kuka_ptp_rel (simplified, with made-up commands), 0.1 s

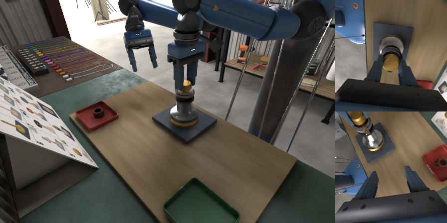R joints 27 13 96 37 -109 96, 506 -287 159, 19 54 -82, 94 -34 0, 66. L joints -36 29 79 0 -108 -58, 503 -90 163, 0 0 -100, 100 -6 0, 39. Torso joints 806. Base. Camera 886 257 441, -53 -60 -60, -73 68 -3

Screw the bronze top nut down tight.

L: PTP_REL {A1 0.00, A2 0.01, A3 -0.02, A4 0.01, A5 0.00, A6 -12.84}
L: GRIP(27.6)
